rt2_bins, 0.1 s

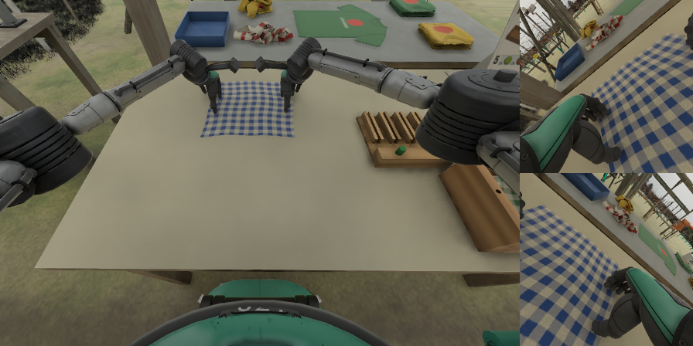R 715 -87 22, 0 0 -100, 100 0 0, 64, tips 15 7 124, 21 87 125, 4 87 125, -13 87 121, -28 89 109. L 711 147 20, 0 -1 -100, -100 0 0, 64, tips 15 -8 125, 21 -87 126, 4 -86 126, -12 -87 122, -28 -89 109. Base. Head 0 49. Camera 135 0 451, 55 0 -83, 0 -100 0

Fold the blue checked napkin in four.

0 128 128 128 128 128 128 83 128 128 128 128 128 128 128 128 128 128 128 128 128 128 128 128 128 127 128 128 128 85 128 128 128 128 128 128 128 128 128 128 128 128 128 128 128 128 128 128 128 128
